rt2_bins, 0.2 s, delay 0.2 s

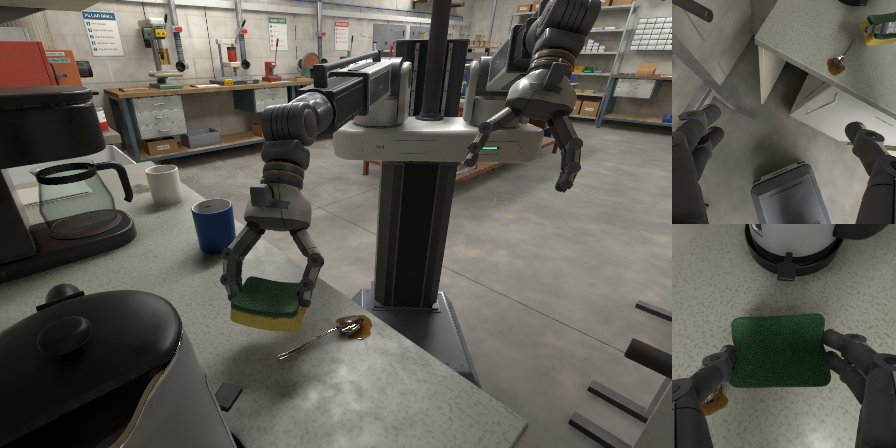R 762 -340 84, 61 -6 -79, -10 -100 0, 77, tips 0 -51 145, 12 43 147, -12 45 147. L 609 18 216, 46 -30 -84, -37 -92 13, 116, tips 0 67 145, 12 -66 146, -12 -66 146. Camera 1141 -222 377, -89 -6 -44, -7 100 0

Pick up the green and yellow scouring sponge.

0 139 162 127 128 128 119 129 128 128 128 128 128 128 128 128 128 140 127 118 129 118 133 20 128 128 128 128 128 128 128 128 128
